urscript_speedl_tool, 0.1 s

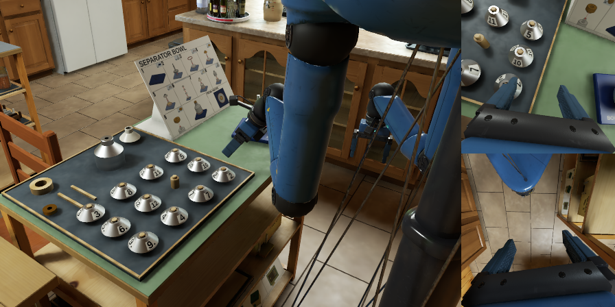R 486 701 1134, 0 100 -2, -93 1 37, 94. L 20 609 1036, -51 83 23, 40 0 91, 81. Base. Camera 1579, 1 53 85, 100 -2 0

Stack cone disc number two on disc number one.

speedl(in_tool([0.000, 0.000, 0.000, 0.00, 0.00, 0.00]), a=5) # right
rq_move(0) # right
speedl(in_tool([-0.006, -0.188, 0.034, 0.14, 0.00, -0.23]), a=5) # left
rq_move(34) # left
set_base([0.000, 0.000, 0.00])
